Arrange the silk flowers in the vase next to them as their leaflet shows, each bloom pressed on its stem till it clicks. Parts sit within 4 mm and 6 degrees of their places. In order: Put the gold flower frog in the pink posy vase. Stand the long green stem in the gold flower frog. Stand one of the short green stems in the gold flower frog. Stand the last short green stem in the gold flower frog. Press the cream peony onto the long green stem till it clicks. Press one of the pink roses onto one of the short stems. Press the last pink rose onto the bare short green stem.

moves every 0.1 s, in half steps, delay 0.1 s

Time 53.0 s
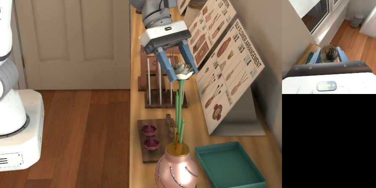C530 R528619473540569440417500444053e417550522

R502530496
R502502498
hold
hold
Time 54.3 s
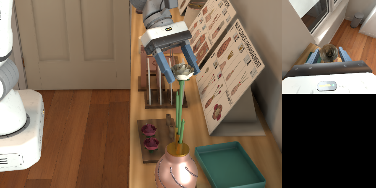C530 R528620473540569440417499444065e417550522

R478466534
R468462548
R466488558500500500493
R468530564500498500500
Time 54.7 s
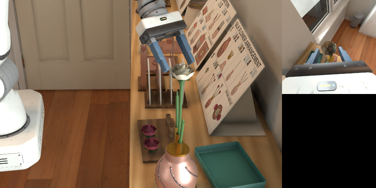C530 R524613480540569440417499444065e409548525

R472566566
R474584568502496502500
R474590568
R474590566500496500500
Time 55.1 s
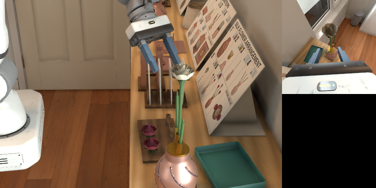C530 R518627494541569441418499443058e409548527

R476592566500496500500
R478592566
R482592566502496500500
R484592568
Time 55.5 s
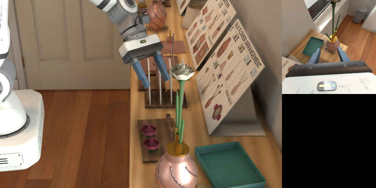C530 R513646508542569441419499441058e416549530

R482592568502496502500
R484592566500496502500
R484594564500496500500
R484594566502496500500
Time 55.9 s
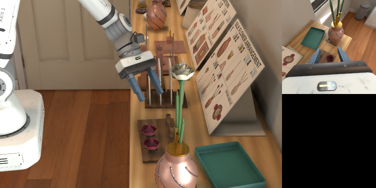C530 R510664522544569442421499439058e428554538

R482592566502496500500
R482592566502496500500
R482590562502496500500
R484584558500496502500
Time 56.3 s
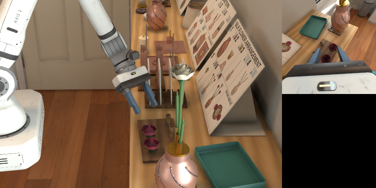C530 R506684535545569444422499437058e441562550

R486570548
R490550536
R494530522502498500500
hold
